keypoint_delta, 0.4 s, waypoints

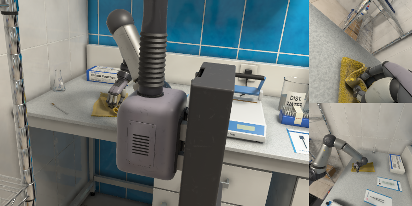R -124 461 1163, 2 100 3, -59 3 -81, 0, tips 15 42 98, 18 53 103, 4 52 102, -11 56 102. Camera 481, 2 35 94, 100 -6 0

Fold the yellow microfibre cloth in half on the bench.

R497502495t503521487i499479491m500489497r500494500
